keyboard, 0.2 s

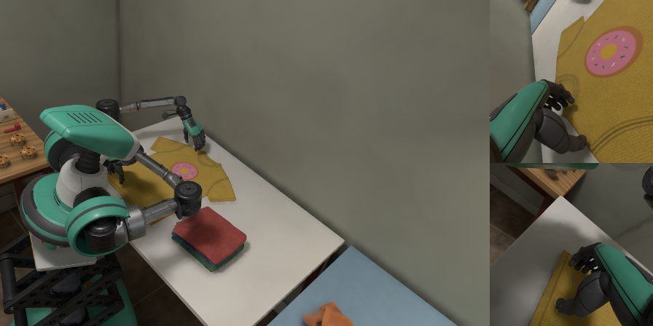R -345 1156 1252, 0 100 0, -71 0 71, 61, tips 15 9 124, 21 85 125, 4 85 125, -12 85 122, -28 87 109. L -56 1154 1553, 10 99 10, -72 0 70, 60, tips 15 -9 124, 21 -84 125, 4 -85 125, -12 -85 122, -27 -87 109. Base. Camera 1197, 11 61 78, 98 -18 0

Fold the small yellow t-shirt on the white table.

R> f6 x1 L> f6 w1
